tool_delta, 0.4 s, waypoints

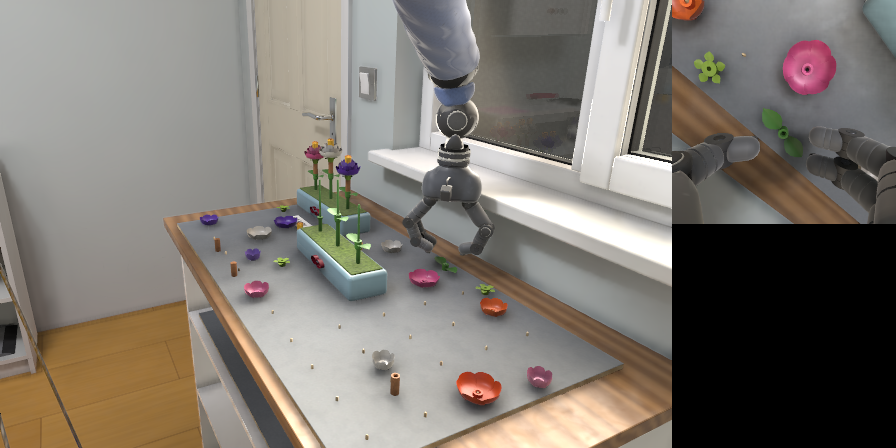R 220 418 971, 0 100 0, -92 0 39, 47, tips 0 -36 159, 15 34 160, -15 34 160. Base. Camera 469, 0 35 94, 100 0 0

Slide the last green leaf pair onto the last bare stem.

R500503544500499500499t500501500i500501500m500501500 B500500500
